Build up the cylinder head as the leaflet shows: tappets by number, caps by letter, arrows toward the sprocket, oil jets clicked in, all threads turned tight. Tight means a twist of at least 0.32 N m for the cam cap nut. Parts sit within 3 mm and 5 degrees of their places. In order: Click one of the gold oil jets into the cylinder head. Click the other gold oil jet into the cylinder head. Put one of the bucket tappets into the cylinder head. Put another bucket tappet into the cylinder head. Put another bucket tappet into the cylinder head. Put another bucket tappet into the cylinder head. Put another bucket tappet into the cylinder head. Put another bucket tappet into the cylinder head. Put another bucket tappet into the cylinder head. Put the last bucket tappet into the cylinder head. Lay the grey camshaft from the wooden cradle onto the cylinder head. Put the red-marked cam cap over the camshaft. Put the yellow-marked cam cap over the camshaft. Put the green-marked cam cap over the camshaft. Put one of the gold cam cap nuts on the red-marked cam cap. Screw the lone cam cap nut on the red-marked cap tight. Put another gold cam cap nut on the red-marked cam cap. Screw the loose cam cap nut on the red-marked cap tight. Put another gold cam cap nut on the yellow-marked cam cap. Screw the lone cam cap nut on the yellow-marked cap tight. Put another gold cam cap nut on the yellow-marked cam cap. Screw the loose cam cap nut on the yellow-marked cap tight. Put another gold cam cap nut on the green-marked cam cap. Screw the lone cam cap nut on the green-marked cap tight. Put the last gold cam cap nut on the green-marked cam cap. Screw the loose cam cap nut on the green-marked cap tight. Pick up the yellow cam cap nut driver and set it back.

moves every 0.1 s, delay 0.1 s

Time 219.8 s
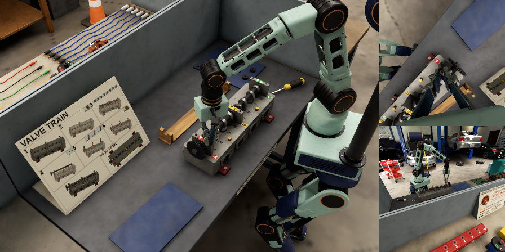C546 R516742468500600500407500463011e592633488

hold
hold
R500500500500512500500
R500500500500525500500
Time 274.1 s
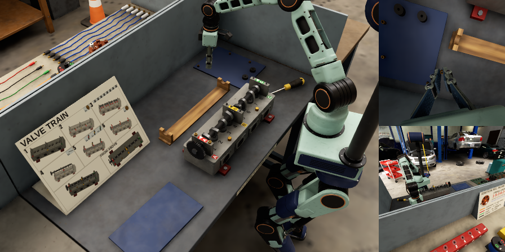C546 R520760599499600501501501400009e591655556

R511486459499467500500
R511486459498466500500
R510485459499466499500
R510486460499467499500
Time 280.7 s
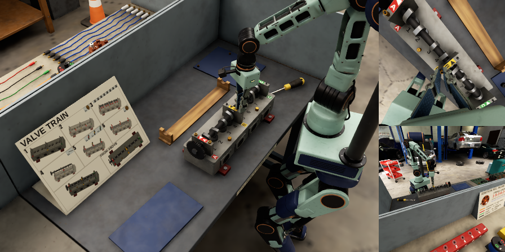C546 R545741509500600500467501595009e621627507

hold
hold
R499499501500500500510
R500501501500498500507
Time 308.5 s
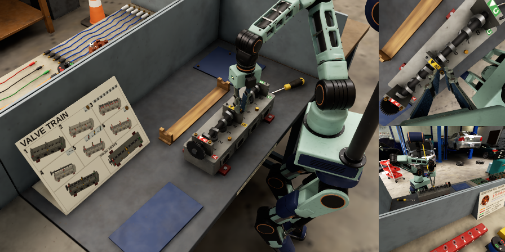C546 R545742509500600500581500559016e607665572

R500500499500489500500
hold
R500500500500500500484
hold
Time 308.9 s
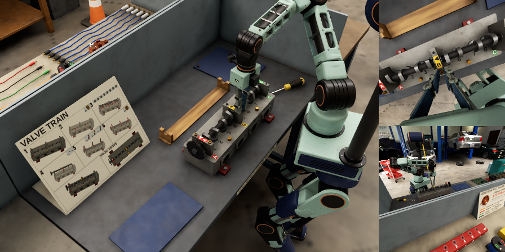C546 R545742509500600500568500573016e606667573

hold
hold
hold
hold
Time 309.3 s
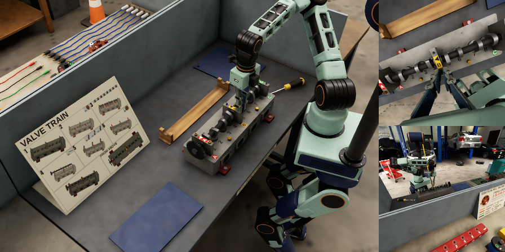C546 R545742509500600500568500573009e606667573

R501500500500524500500
R501500500500547500500
R501500500500555499500
R500500500500555499500
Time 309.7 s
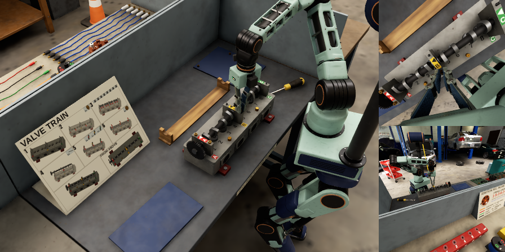C546 R545742509499600500593501536009e611657566

R500500500501555499500
R500500500501554500500e511471469
R500500500501554500500
R500500500500554499500
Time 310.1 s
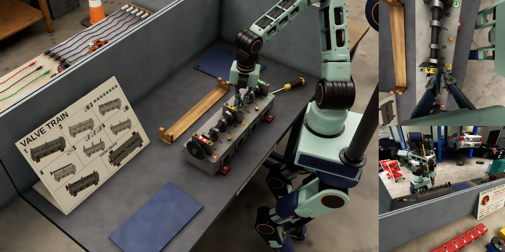C546 R545742509500600500589500454009e617644552

R500500500501555499500
R500500500501554500500
R499500500501555500500
R499500500501555500500
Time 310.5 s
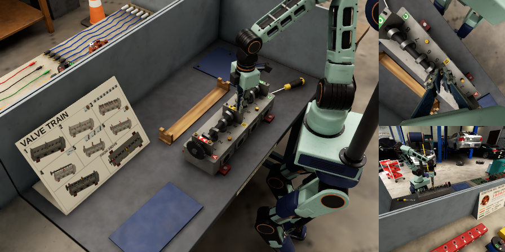C546 R545742509500600499525499403009e621634534

R499500500501554499500
R499500500501554500500
R499499501501554500500
R499499501501554500500
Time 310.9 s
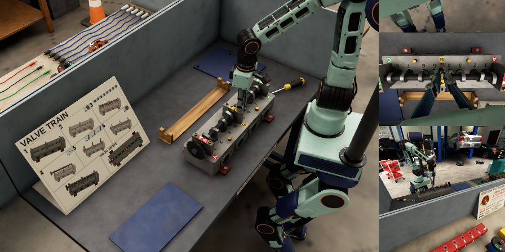C546 R545742509500600500445500416009e622629518

R499499501501555499500
R499499501501554500500
R499499501501554500500
R500499501500554500500
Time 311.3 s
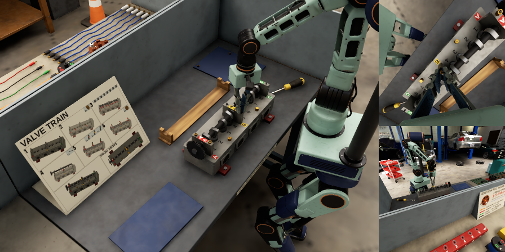C546 R545742509500600500401500485009e621627511

R500499501501553500500
R500499501501554500500
R500499501500555499500e500500492
R500499501500551499500
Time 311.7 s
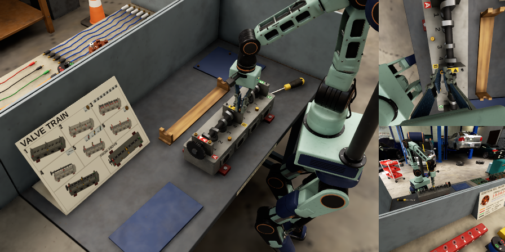C546 R545742509500600500422500562009e621627508

R500499501501533500500
hold
hold
hold
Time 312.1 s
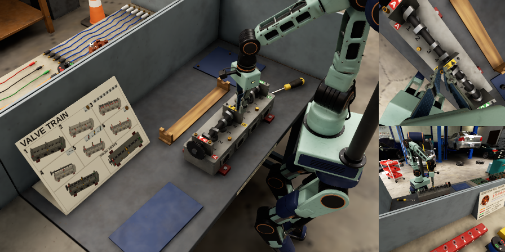C546 R545742509500600500452500588010e621627508

R500499500500500500511
hold
hold
R500500500
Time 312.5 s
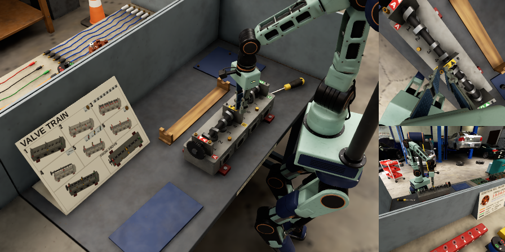C546 R545742509500600500452500588021e622627508

hold
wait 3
Re500500507
Re500501512
Re501502513
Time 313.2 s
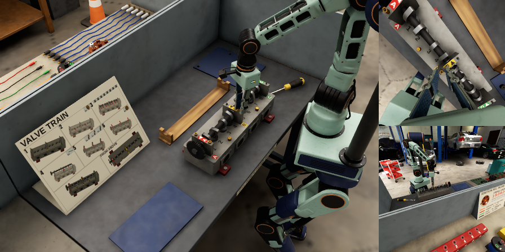C546 R545742509500600500452500587021e622627511

Re501503515
Re501503517
R500498500e501503518
R500492501e504503515
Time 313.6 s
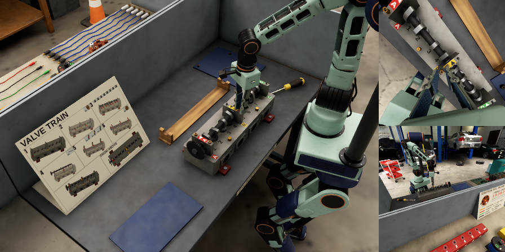C546 R545742509500600500452500587021e622629518

R498485504500499500500e506503512
R493483516500495500500
R491487530500490500500
R494494542499485500500
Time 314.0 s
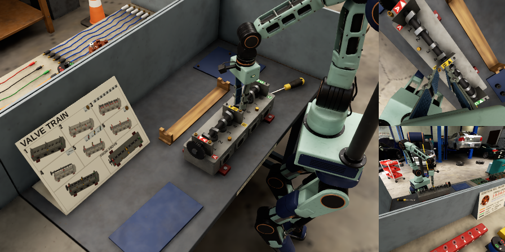C546 R543735514500600500447500585021e623630523

R498500549500481500500
R501505550500479500500e503512534
R503507550501478500500e506516539
R504508550501479501500
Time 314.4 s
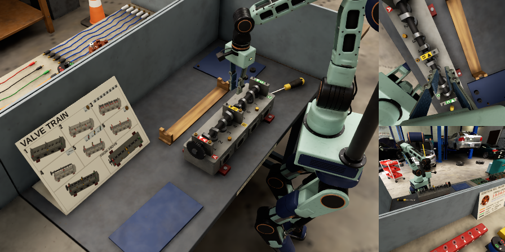C546 R542736535500600499425501566021e625635538

R505509551501478501500
R505509550501478500500e508521535
R506508549501478500500e509523534
R507509550501477500500e510524531
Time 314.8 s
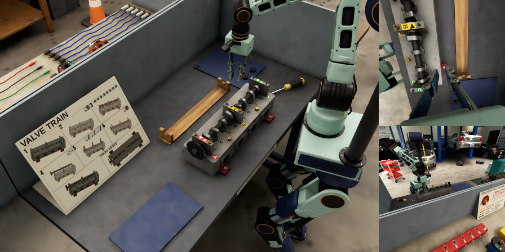C546 R544740557500600499407500538021e628645553

R509509550501477500500e510525528
R510510549500477500500
R512510549500476501500
R514510548501475501500e513525521
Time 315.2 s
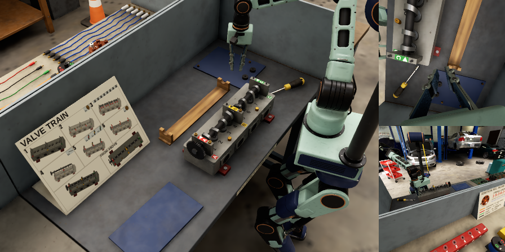C546 R547744580500600499400500503021e632656565

R516509547501475501500e512526520
R518510547501474500500e511525517
R519511546501473500500e511524515
R521511545501473500500e511524514
